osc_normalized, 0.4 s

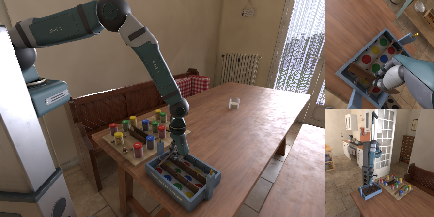R 153 -493 841, 40 48 -78, -53 -58 -62, 0, tips 14 37 124, 24 50 126, 6 54 125. Base. Camera -438 -516 1303, 92 9 -39, 9 -100 -2

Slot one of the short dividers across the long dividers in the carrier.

[0.000, -0.003, -0.023, 0.000, 0.000, 0.000, 1.00, 0.000, 0.000, 0.000, 0.000, 0.000, 0.000, 0.000, 0.000, 0.000, 0.000, 0.000, 0.000]
